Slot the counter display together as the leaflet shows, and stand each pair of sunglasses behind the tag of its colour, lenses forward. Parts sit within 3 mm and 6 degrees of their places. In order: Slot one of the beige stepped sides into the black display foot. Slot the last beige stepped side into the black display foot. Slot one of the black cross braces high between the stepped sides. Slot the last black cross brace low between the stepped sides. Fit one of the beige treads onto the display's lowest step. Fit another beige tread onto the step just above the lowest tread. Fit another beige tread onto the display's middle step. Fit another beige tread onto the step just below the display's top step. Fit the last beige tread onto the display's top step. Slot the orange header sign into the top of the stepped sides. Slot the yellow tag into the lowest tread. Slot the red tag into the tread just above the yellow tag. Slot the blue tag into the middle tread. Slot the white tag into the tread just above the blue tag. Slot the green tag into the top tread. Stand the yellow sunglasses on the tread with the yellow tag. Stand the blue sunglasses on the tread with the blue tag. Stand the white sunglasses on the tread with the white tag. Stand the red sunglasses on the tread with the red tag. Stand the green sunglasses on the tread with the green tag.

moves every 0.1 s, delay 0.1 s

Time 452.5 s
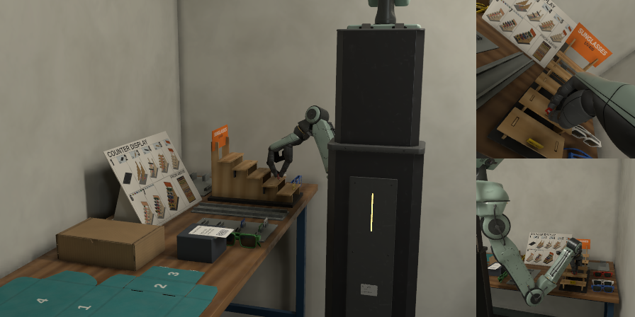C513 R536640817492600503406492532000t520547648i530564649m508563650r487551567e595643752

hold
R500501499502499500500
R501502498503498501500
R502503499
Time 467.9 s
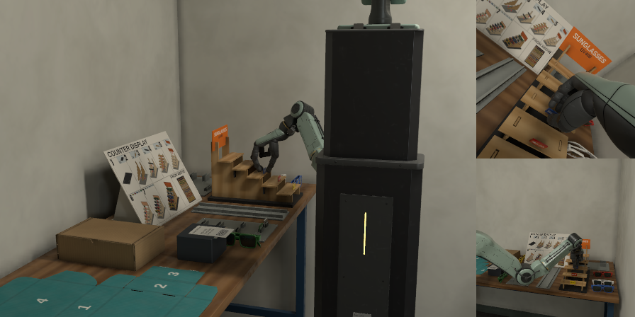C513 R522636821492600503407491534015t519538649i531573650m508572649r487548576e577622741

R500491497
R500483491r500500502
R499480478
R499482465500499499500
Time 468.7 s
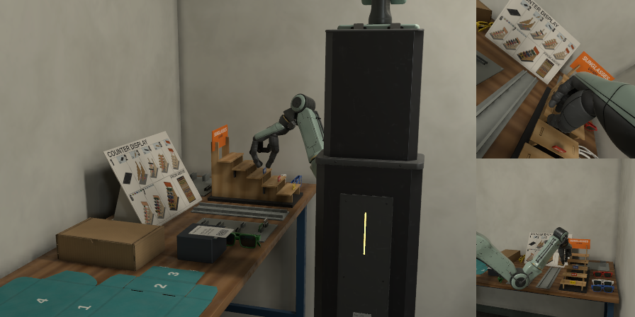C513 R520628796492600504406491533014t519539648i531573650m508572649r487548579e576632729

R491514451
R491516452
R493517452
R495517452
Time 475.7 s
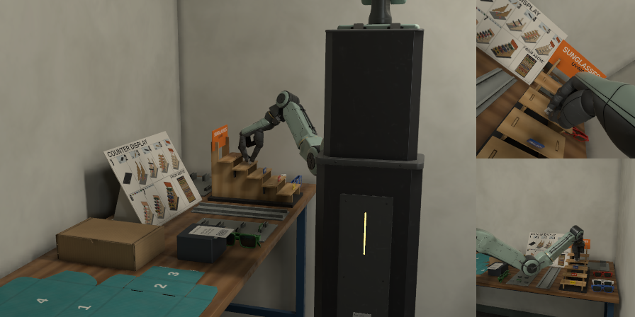C513 R509627827491600503406491534000t520547648i531563650m509564649r487552568e569613747

R500509499
hold
R500503500
hold
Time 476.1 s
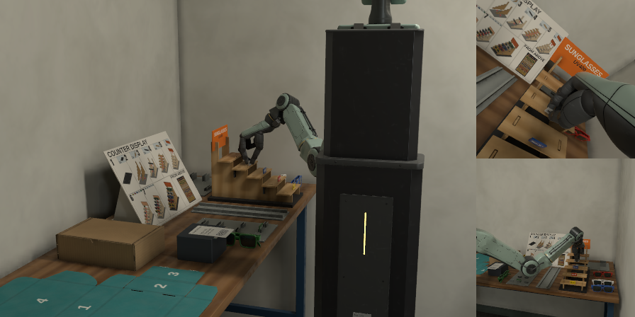C513 R509629826491600504407490534000t520547648i531563650m509564649r487552568e570614747

hold
R500503500
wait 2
R500501500t501512496i498494498m498494497
R500500500t501500500i500499500m500499500
Rt500499500i500501500m500501500
hold
Rt500500499i500501499m500501499
Ri500501500m500501500
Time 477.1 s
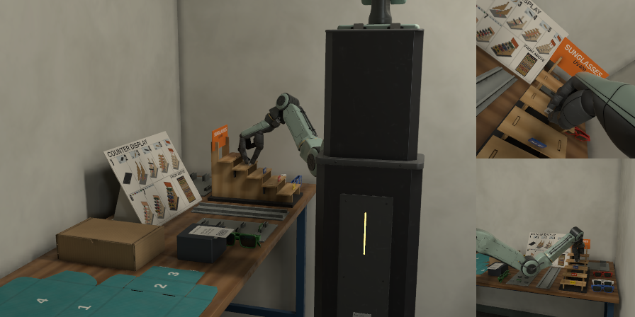C513 R509629827491600503406491534001t520545649i531564650m509565650r487552568e570614747

R500500500t500496500i500505500m501505500r500500501
Rt500492500i500509500m500508500r500498505
Ri500507500m499506500r500499506
Rt500497500r500499506
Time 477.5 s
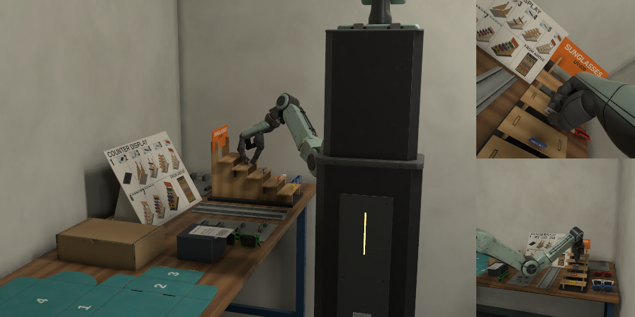C513 R509629827491600503406491534009t520541648i531569650m510570649r487551569e570614747

R500498500t500501500r500499506
R500488499t500502501r500498505
R500477495r500498504
R500477479
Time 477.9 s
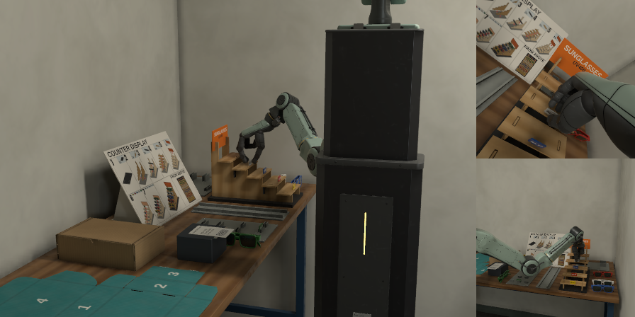C513 R509627826491600503406491534015t520539648i531573650m508573649r487549577e569613747

R500484461
R500494450499499499500r500500501
R500502446
R501509446
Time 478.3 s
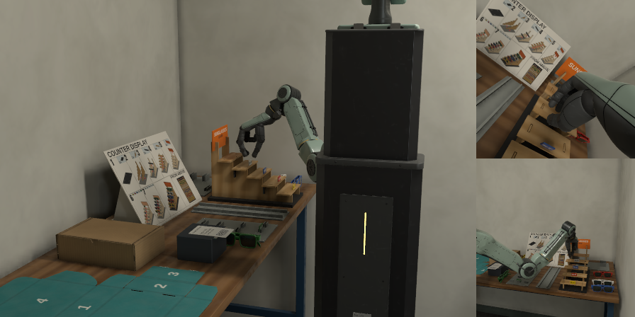C513 R509620809492600504406491534014t519539649i531573650m508573649r487548579e569622738

R502512446
R504515447
R504518448499499499500
R505522449
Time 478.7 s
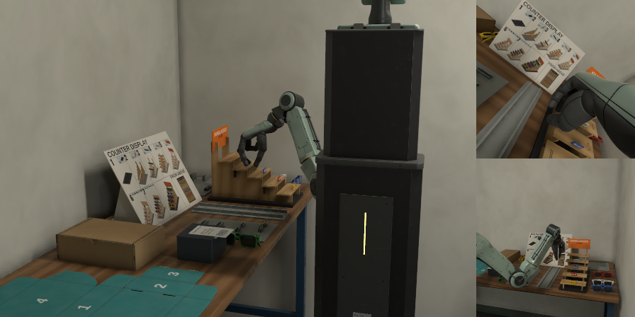C513 R510625786492600504406491534014t519539649i531573650m508573649r487548580e571634722

R506524449
R505523449499499500500
R505522450
R504522449
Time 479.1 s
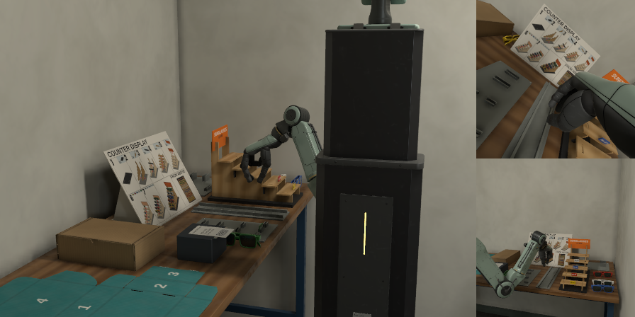C513 R513635763492600504406491533014t519539649i531573650m508573649r487548580e578644702

R503521449499499500500
R502519449
R502519449499499499500
R502519450
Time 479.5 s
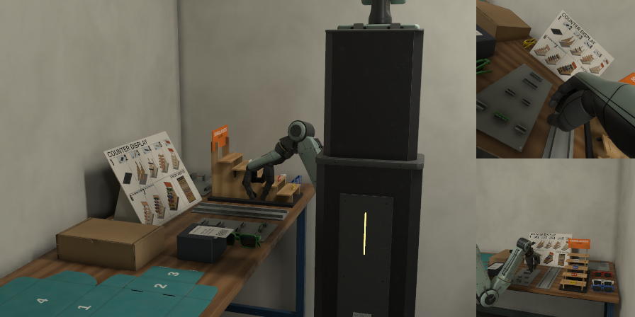C513 R514643743492600504406491532014t519539649i531573650m508573649r487548580e585649687

R501518453
R501518465
R501518480
R500511492
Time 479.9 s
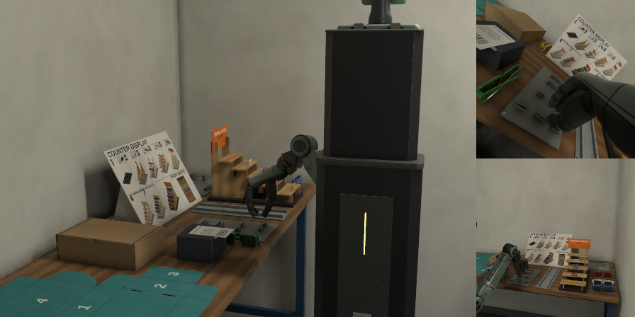C513 R515652723493600503405492532014t519539649i531573650m508573649r487548580e600650669

R500504498
hold
hold
hold
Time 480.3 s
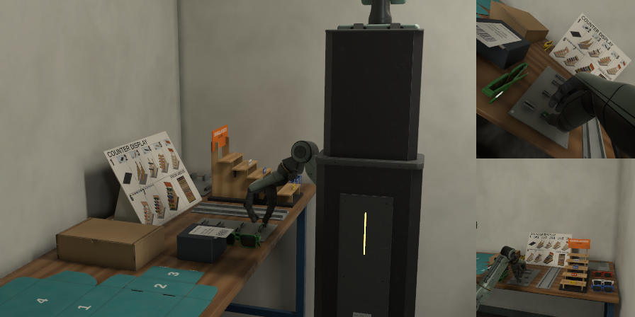C513 R515654721493600503405492532014t519539649i531573650m508573649r487548580e601650668

R500505500
R500511500
R500512500
R500510500
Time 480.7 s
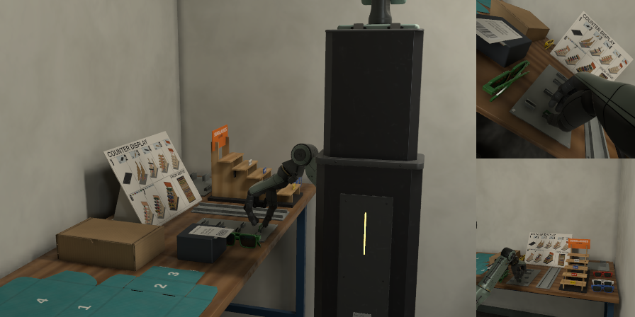C513 R515658721493600503405492532014t519539649i531573650m508573649r487548580e602650667

R501507500
hold
hold
Rt500503500i500498500m500499501
Rt500506500i500494500m500496501
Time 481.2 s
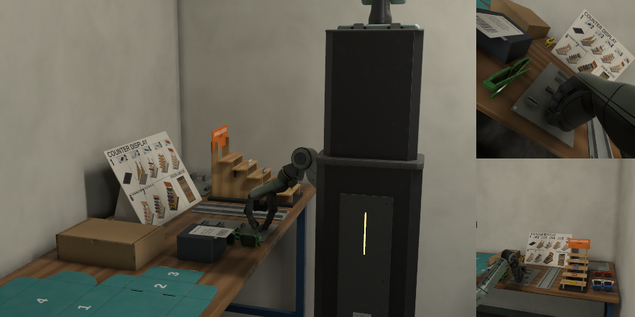C513 R515660721493600503405492532014t520540649i531573650m508573650r487548580e603650666

Rt500506500m500495500
Rt500501500i500494500m500494500
Rt500500499i500494499m500494499
Rt500500499i500495500m500494500
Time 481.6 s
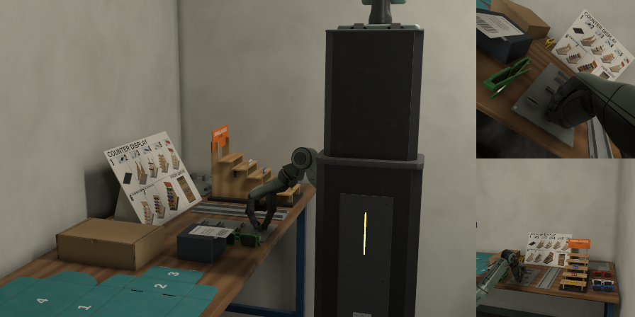C513 R515660721493600503405492532004t519542649i531566650m508566650r487548580e603650666

Rt500509498i499498499m499498499
Rt501510498i499499499r500500498
Rt501510498i499499499m500499498r500500497
Ri499497499m500498498
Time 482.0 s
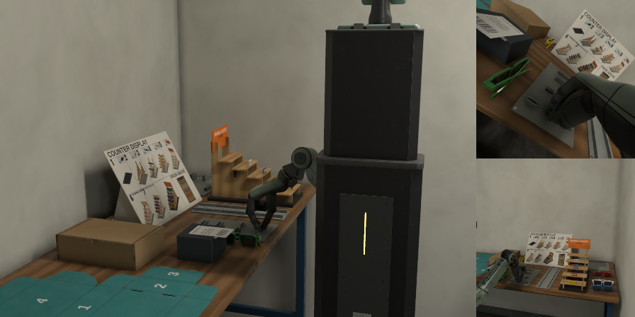C513 R515659721493600503405492532000t519546649i531565650m508565650r487548578e603650666

Rt501508498i499496499m500496498r500501497
R499499500t501509497i499495498
R499493502t501510497i499495498r500501497
R498487505t501511497i499494498m500496498
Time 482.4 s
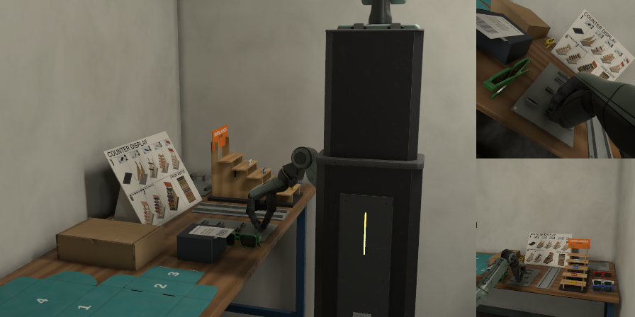C513 R515658722493600503405492532000t519547649i531564650m508565649r487549575e603650666

R497486513
R495489523t501512496m499494497r500500499
R493488534t501514495i498493497m499493497r500500498
R492486543
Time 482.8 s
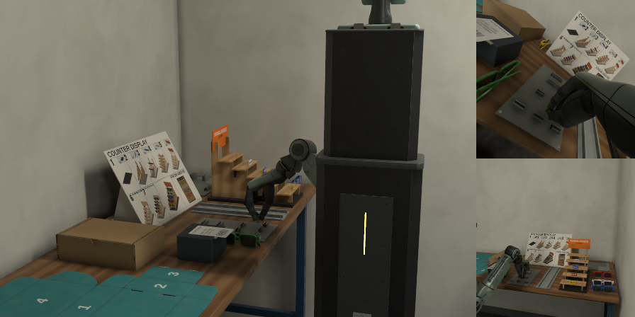C513 R513653731493600503405492532000t519547649i531564650m508565649r487550573e593650675

R490484548t502515495i498491497m499492497r500501498
R490483550t502516494m499492496
R491482551500501500500
R491481550t502518493i498490496m500491495r500500499
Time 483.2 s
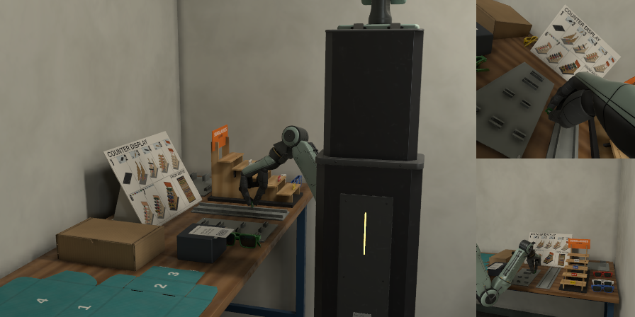C513 R509645753493600502406493532000t519547648i531564650m508564649r487550571e580647694

R492480549t502519493
R493478549t502520492m499491495r500500499
R494476548t502521492i497490495m498490495r500501499
R495475548t503522491i497489495r500501498
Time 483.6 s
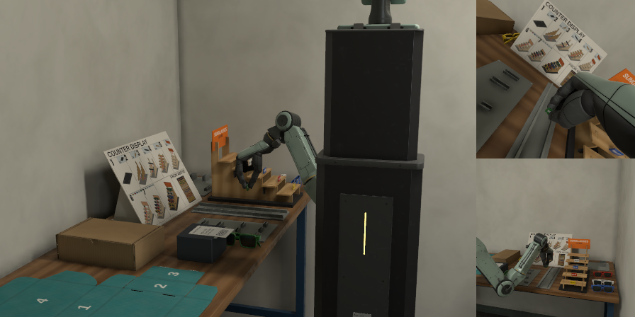C513 R505636775493600502406493532000t519547648i531563650m508564649r487551570e571638714

R496473547t503523491m499489495
R497472546
R496474547
R494477548t503524490i497488495m500489494r500500499
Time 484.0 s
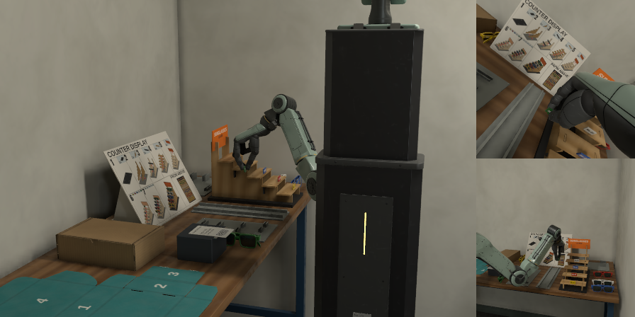C513 R504625794493600502406493532000t519547648i531563650m507564650r487551568e567629728

R491482549
R489487550
R488491548
R488493543
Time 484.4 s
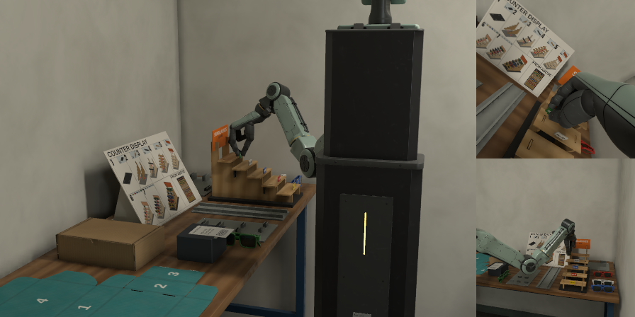C513 R499618818493600501406493532000t519548648i530564650m508564649r487551567e562610747

R490495535
R492498526
R495506516
R497512509
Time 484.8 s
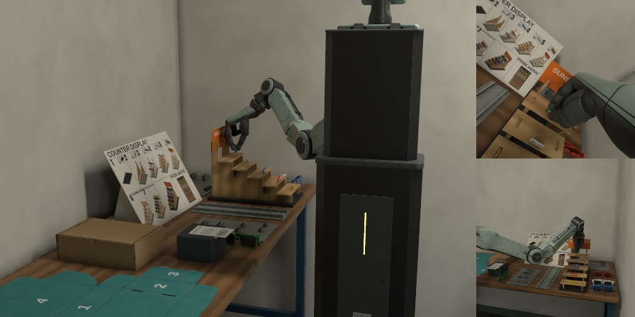C513 R495617830493600501406493532000t519548648i530564650m508564649r487551567e560600754

R498510503
hold
hold
hold
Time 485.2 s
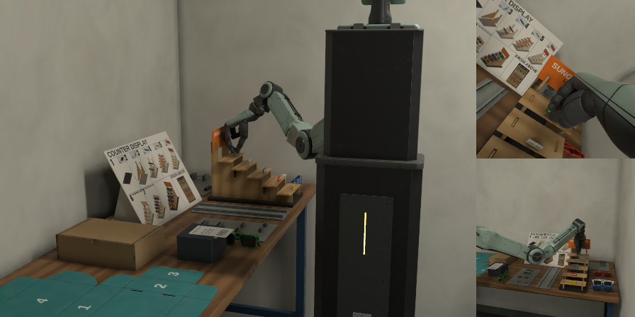C513 R495619831493600502406492532000t519548648i530564650m508564649r487551567e560600753

hold
R501501499501500501500
R502502498501501502500
R502502498
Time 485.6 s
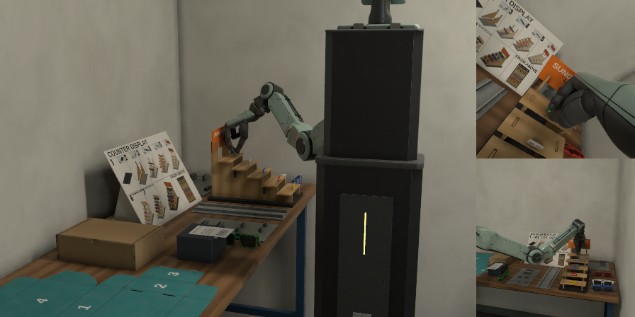C513 R495620831492600503406491532000t519548648i530564650m508564649r487551567e561601753

R501503499
R500507500
R500509500
R500506500
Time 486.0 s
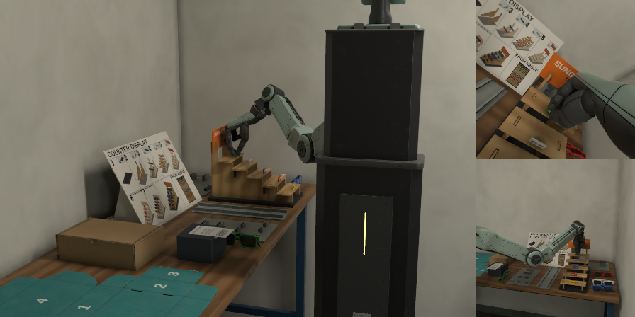C513 R495622831491600503406490533000t519548648i530564650m508564649r487551567e562604752

hold
hold
hold
hold
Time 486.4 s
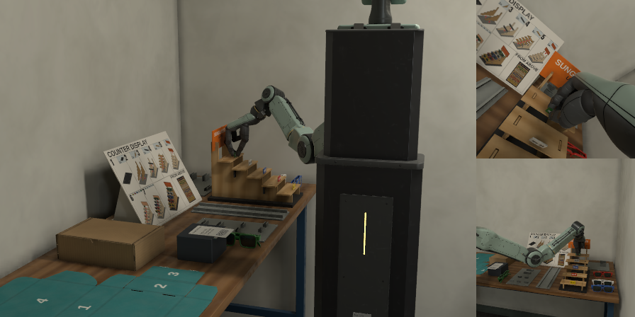C513 R495622831491600503406490533000t519548648i530564650m508564649r487551567e562604752

R500501499t501512496i499494497m499494497
R500500499t500499500i500499500m500499500
Ri500501500m500501500
hold
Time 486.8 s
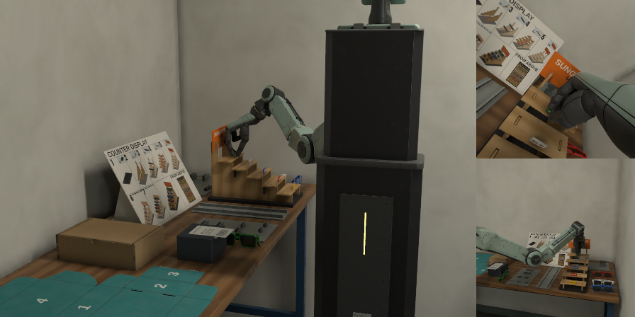C513 R495622831491600503406490533000t519545649i530565650m508565650r487551567e562604752

Rt500500499i500501500m500501500
Ri500501500m500501500
R500500500t500496500i500506500m500505500r500500501
Rt501493501i500507500m500507500r500498506
Rr500499506
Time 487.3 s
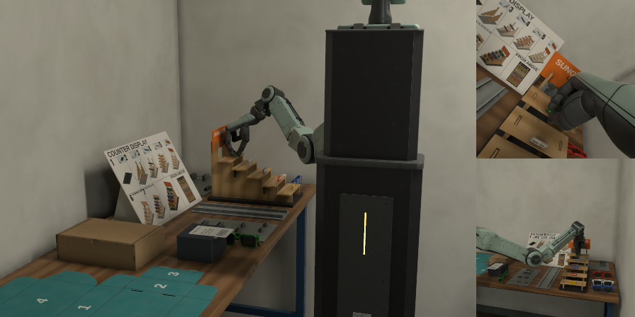C513 R495622830491600503406491533006t519543648i530568650m508568650r487551568e561604752

Rt501497500m500503500r500499506
R501497500r500499506
R504486500t500501500r500499506
R509475500r500499504
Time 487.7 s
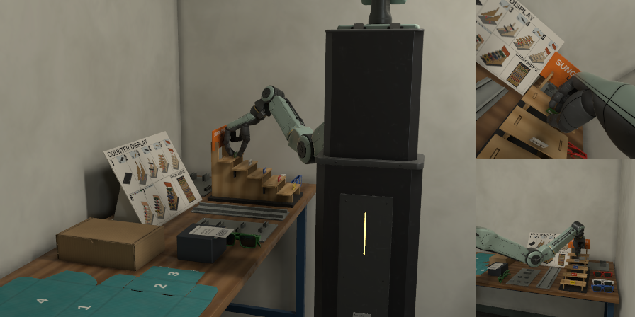C513 R496621830491600503406491533015t520539648i530573650m508573650r487549577e562603752

R524477499
R539487498
R539496499
R530501501
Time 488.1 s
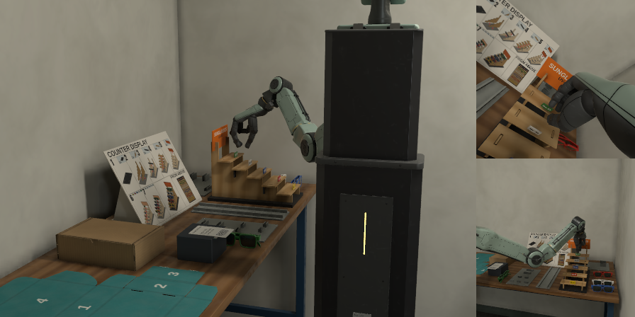C513 R508613830491599504406490533014t520540649i530573650m508573650r487548579e568605754

R515502501
R504501500
hold
hold
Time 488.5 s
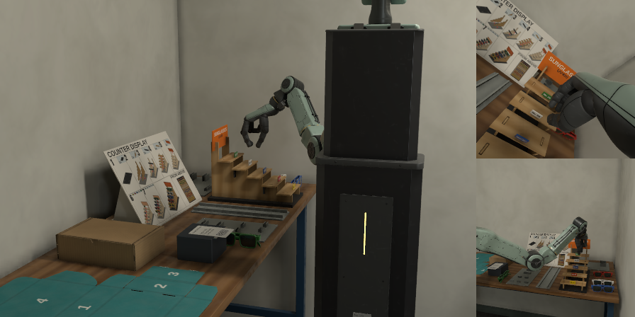C513 R513614830491600503406490533014t520540649i530573650m508573650r487548579e570606754

hold
hold
Rt500497501i501505501m500501501
Rt499479503i502527501m500515502r500500507
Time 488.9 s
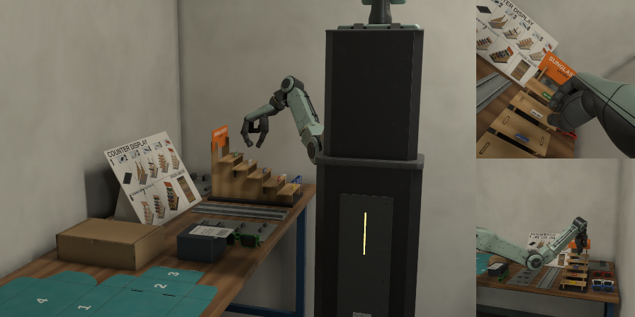C513 R513614830491600503406490533015t519539649i531574650m508573650r487548579e570605754

Rt499450498i500556492m500544498r498510531
Rt500431484i498568481m498564488r496553554
Rt500442479i497553477m497561479r497597538
Rt499464479i496528483r499596509
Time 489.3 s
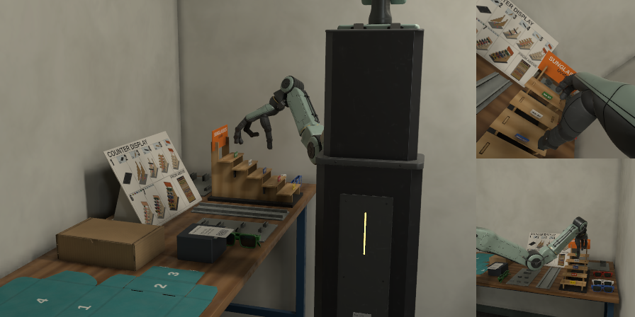C513 R513614830491600503406490533115t519472639i530643635m507635641r483596635e570605754

Rt500484486i497512490r501559488
Ri498505496m499509493
Rr500505497
hold
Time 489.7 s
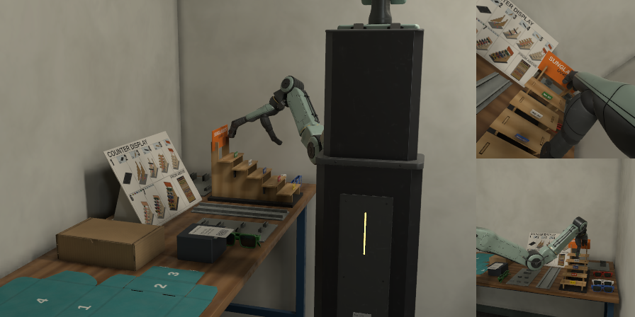C513 R513614830491600503406490533115t519457626i527655626m505653629r484655623e570605754

R500492497t501504503i500496504m500495505r500497503
R500477492502501499500t501507507i500493507m500491509r500493507
R494469482504501498500t500510510i500490509m500489510r500490509
R483471469504500497500i500494505m500495504r500495505
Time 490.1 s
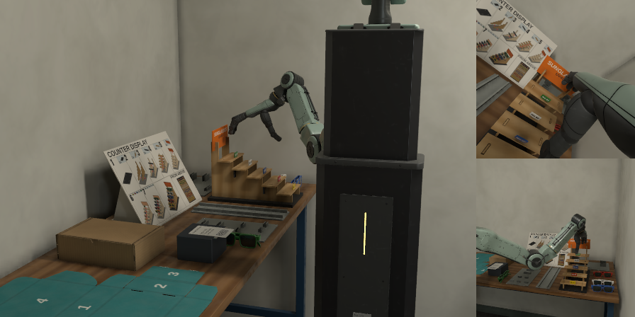C513 R513606827492599506406491534115t520463632i527649632m505647635r484649629e568605754

R474478460503500497500i500494505m500496503r500495504
R470486456503501497500t500502501
R470493456502501498500t500502501
R470496458502500498500t500499499
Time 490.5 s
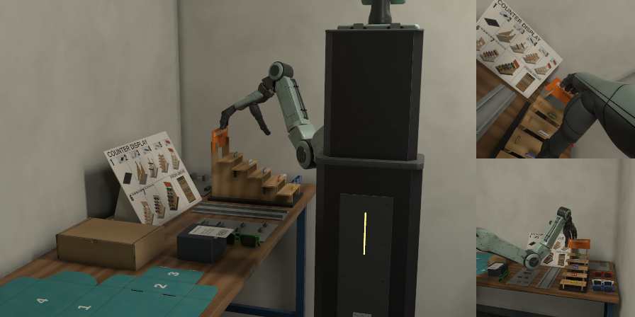C513 R501599808496599512406492535115t519468636i527643637m505644638r484644633e558609746

R470499459502500498500t500504503i500496502m500498501
R468500458t500500499i501500500m500501500
R467502457501500499500t500501500i500499500m500499500
R467503458502500498500i500502499m500501500
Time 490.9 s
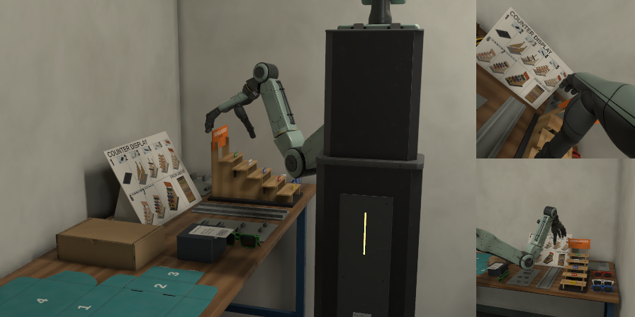C513 R487599790498599515407493535115t520471638i527642638m505643638r484644633e548613736

R468504458502500498500
R468504457t500498499
R467504457501500499500
R467505458502500498500
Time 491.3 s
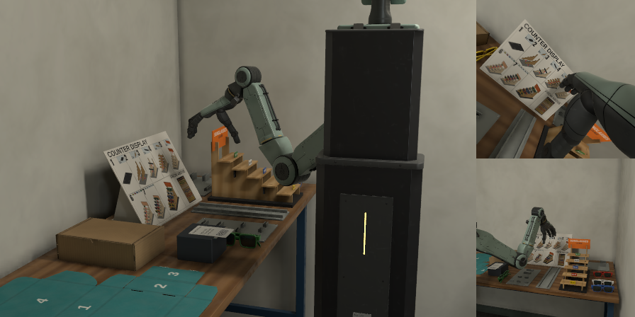C513 R474600773500599517407494535115t519469637i527643637m505644638r484644633e540616727

R467505458502500499500
R467505458502500499500
R467506458502500499500
R467506459502500499500
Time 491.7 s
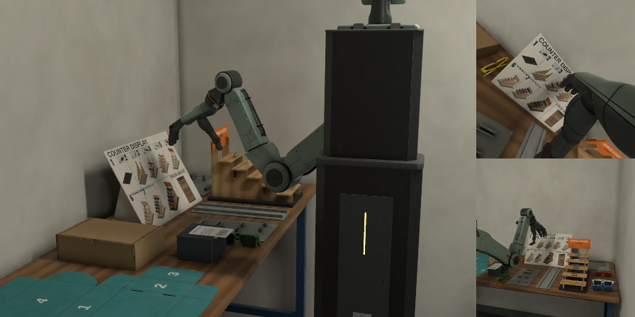C513 R458603752503598521407496535115t519469637i527643637m505644638r484644633e530617710

R467507459503500498500
R467507458503500498500
R466509458502500499500
R466510460503500499500
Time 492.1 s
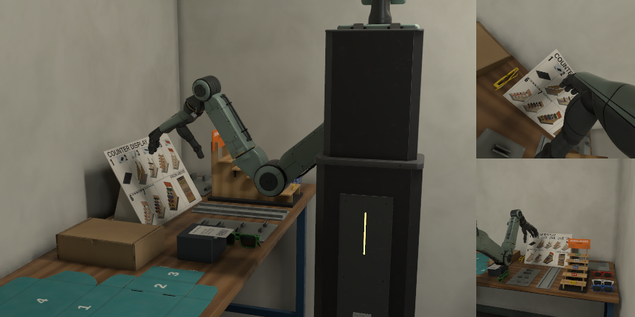C513 R445606736506597524407497536115t519469637i527643637m505644638r484644633e524616700

R466511461503501498500
R465512461503501498500
R464515463503500499500
R464520467503500499500
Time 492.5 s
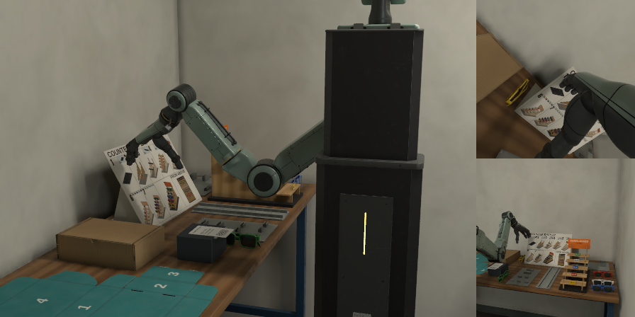C513 R429611719510595528407499537115t519469637i527643637m505644638r484644633e518613687

R464525474
R464531483
R467537495
R472542507499499502500
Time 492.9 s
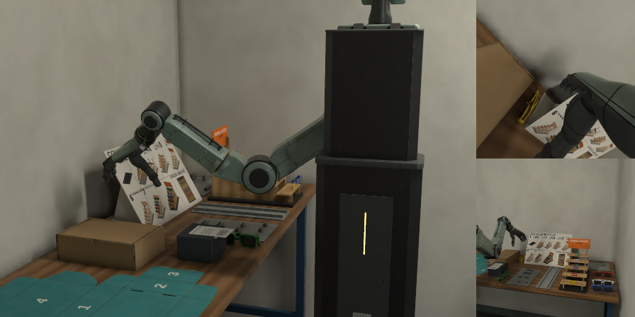C513 R413623709512595530407500537115t519469637i527643637m505644638r484644633e513608679

R478546514
R484548517502500500500
R491545515504501499500
R497537510504500499500
